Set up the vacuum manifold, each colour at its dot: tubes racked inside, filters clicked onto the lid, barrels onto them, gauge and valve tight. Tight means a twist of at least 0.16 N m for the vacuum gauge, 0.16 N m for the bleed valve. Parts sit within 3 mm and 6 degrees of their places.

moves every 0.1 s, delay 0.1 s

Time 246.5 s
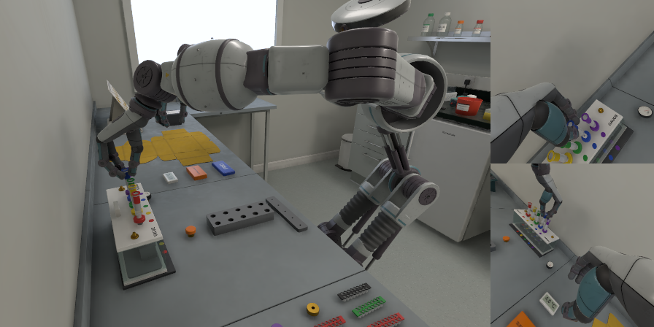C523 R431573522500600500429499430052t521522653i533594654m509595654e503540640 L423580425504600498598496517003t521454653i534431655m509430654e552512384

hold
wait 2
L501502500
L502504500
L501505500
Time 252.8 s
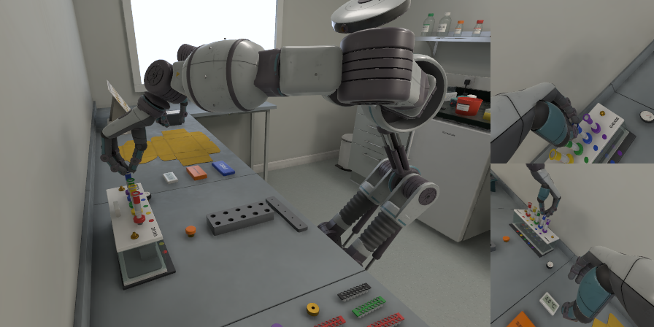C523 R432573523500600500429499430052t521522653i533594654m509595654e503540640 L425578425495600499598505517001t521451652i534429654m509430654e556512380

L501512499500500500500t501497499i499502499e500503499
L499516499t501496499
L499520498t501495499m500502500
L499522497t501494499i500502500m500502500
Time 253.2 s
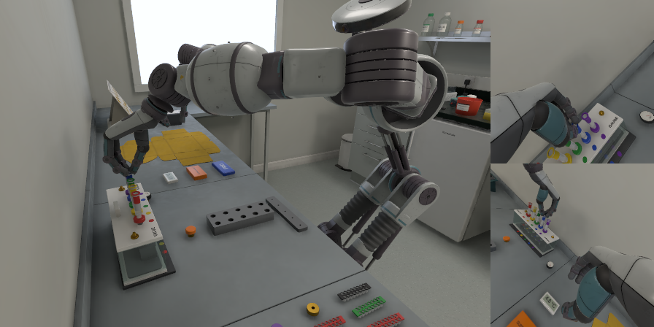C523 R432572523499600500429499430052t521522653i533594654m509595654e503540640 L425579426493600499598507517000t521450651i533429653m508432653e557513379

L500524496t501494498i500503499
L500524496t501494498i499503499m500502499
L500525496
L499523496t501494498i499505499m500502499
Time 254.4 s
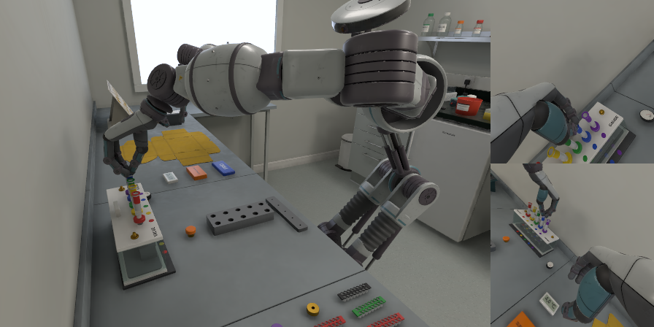C523 R431572522500600500429499430052t521522653i533594654m509595654e503540640 L425579425494600499598506517000t522445650i533431653m509434652e557513379

R499502498 L500499500t501495498
R496512489 L500495500t500500499i500499500m500498500
R492523478 L500491500t499510502i500493501m500491502
R489531470 Lt499517503i501490501m500487502
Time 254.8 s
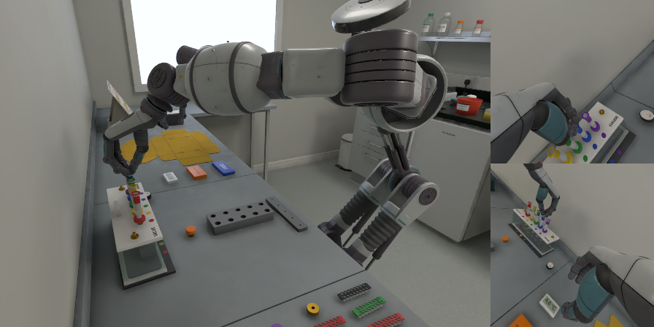C523 R430576520500600500429499430052t521522653i533594654m509595654e502541639 L425578425494600498598506517000t522446650i533431653m509433652e557512379

R487533467 L500499499t499517503i500490501m500488502
R487534465e487512471
R487533466
R488533467
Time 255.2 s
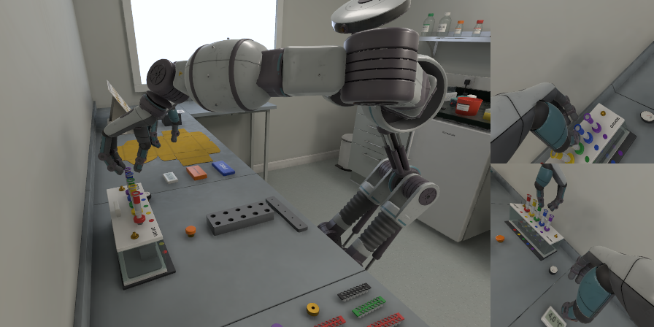C523 R425589506500600500429500430052t521522653i533594654m509595654e496547627 L425577425494600498598506517023t521463653i533420654m509420655e558512379

R488533467 L502499501
R487533466 L509492501
R487534466e492514466 L519487500500500499500
R488533466e493513466 L534495500501500498500
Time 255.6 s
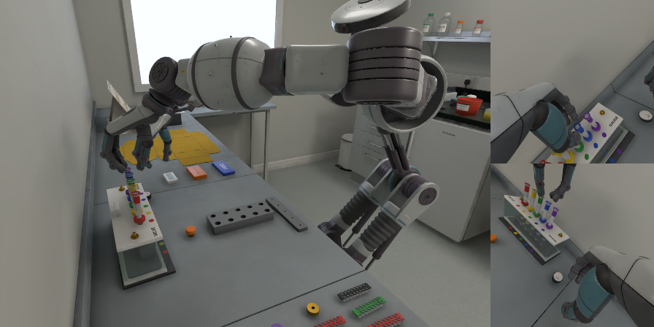C523 R419603492501600500429500430052t521522653i533594654m509595654e492553613 L428575425494600498598506517024t521464653i533420654m509419655e559512378

R489532466500499501500e494515465 L546510500501500498500e530502480
R489531469e496516466 L551521500501500498500e533507479
R490526473e497513470 L549522501501500497500e532509481
R493516484e499508483 L545530501e527513484
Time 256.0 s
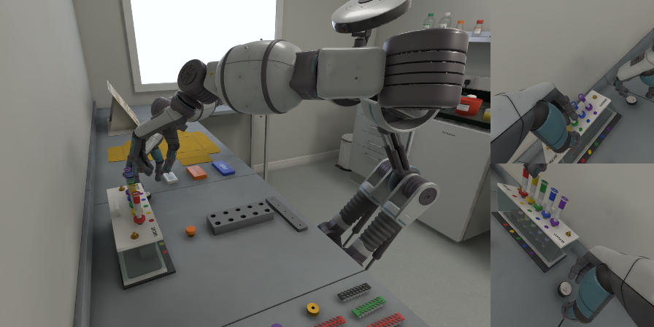C523 R415616478500600500429501429052t521522653i533594654m509595654e489559597 L446579425496600499598504517024t521464653i533420654m509419655e571512371

L539538501500500497500
L528544502
L518551502e505519494
R500501500 L508554500e497518498
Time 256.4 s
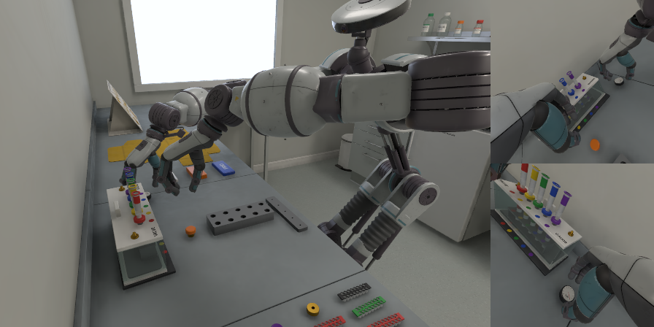C523 R413619476500600500429500429052t521522653i533594654m509595654e489561593 L461595426499600499598501517024t521464653i533420654m509419655e581519365

L502554500e491518501
L501548500e490515502
L500537500
L500520500
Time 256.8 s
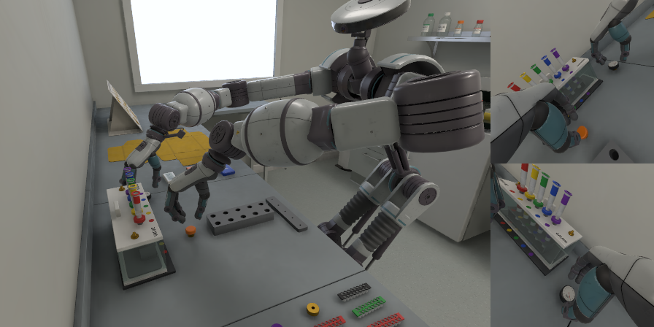C523 R413619475500600500429500429052t521522653i533594654m509595654e489561593 L462616426500600499599501517024t521464653i533420654m509419655e578526365

hold
hold
hold
L500508501501500499500t500502500i500499500m500499500
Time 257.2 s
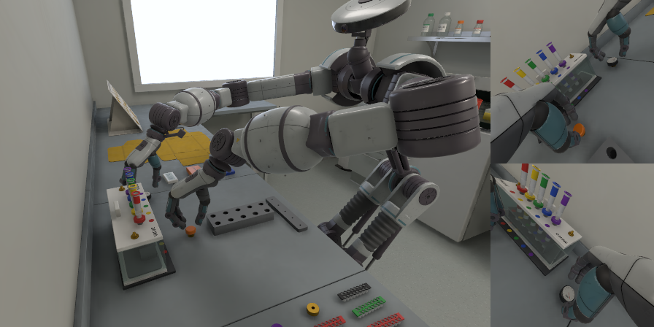C523 R413619475500600500429500429052t521522653i533594654m509595654e489561593 L462620426499600499599501517024t521464653i533420654m509419655e577528365

L500516501t500505500i500495500m500496500
L500519501t500508500i500492500m500492500
L499516500t500508500i500493500
L500510500m500495500
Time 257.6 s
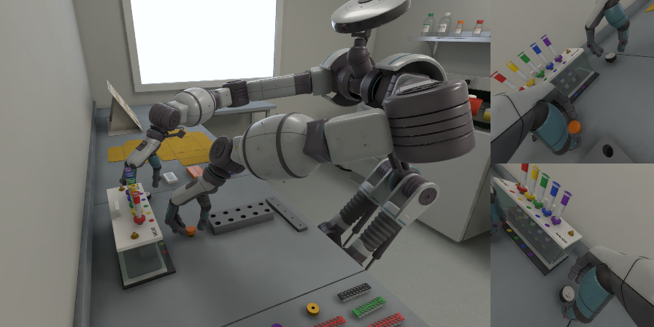C523 R413619475500600500429500429052t521522653i533594654m509595654e489561593 L462626426500600500599500517035t521470653i533414654m509414655e576530366

Li500498500
hold
hold
R504490510t500502500i500499500m500498500 Lt500497500i500501500m500502500
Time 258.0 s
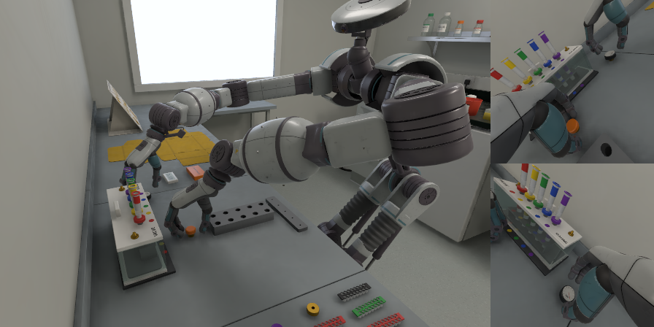C523 R413619475500600500429500429052t521522653i533594654m509595654e489561593 L462627426500600500599500517042t521473653i533411654m509411655e575532366

R508479521t500505500i500496500m500495500 Lt500494500i500504500m500505500
R510469530 Lm500505500
R513467533t500503500i500499500m500499500e505484536 Lt500495500i500505500m500506500
R513467535t501508499i500497500m500497499e506482537 Lt500496500i500505500m500506500
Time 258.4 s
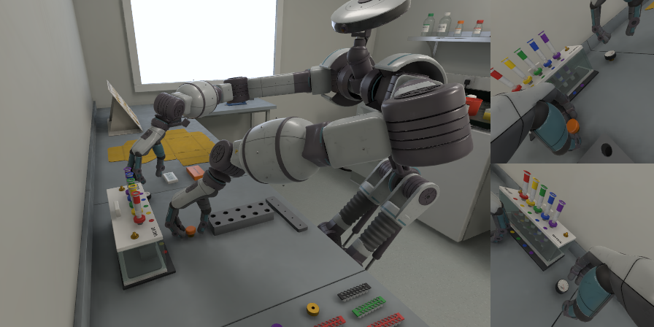C523 R417610484499600500429499429044t521526653i533590654m509590654e490558602 L462627426500600500599500517033t521468653i533414654m509415655e575532366

R513467535t500499500i500501500m499500500e508483536 Lt500496500m500506500e498497500
R513467534500501499500t500505499i500497499m500496499e509484534 Lt500496500i500505500m500506500
R513466534t499497501i500500501m500500501e510484533 L499497500t500496500i500505500m500506500
R513467535i500500501e511486532 L500484500t500501500i500505500m500501499
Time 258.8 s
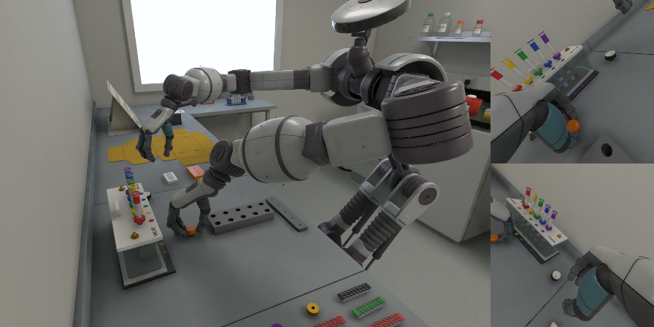C523 R422596499499600499429499430039t522529653i533589654m509588654e493551617 L462627426500600500599500517024t521465654i533420655m509421655e575531366

R513467535e512484532 L500467500t500496499i500501500m500503499
R513465535t500499500 L500454500t501488497i499503499m500505498
R514466534e507490517 L500449501500500500500t502481495i499505498m499508497e510481498
R512469531e513487525 L499446500t501485496m499507497e510479499
